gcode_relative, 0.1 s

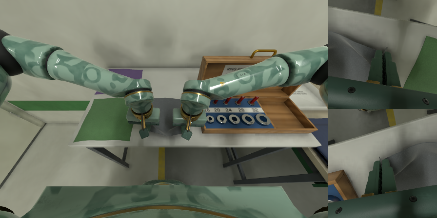R 345 -86 50, -4 1 -100, 5 100 1, 2. L 354 71 49, -3 0 -100, 6 100 0, 3. Base. Head 0 54. Camera 148 0 479, 58 0 -81, 0 -100 0

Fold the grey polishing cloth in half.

T1 G91 G1 X8.8 Y-0.2 Z6.8 A0.0 B0.5 C0.1 S0.0
T2 G91 G1 X8.3 Y-0.3 Z6.8 A0.0 B0.3 C0.0 S6.0
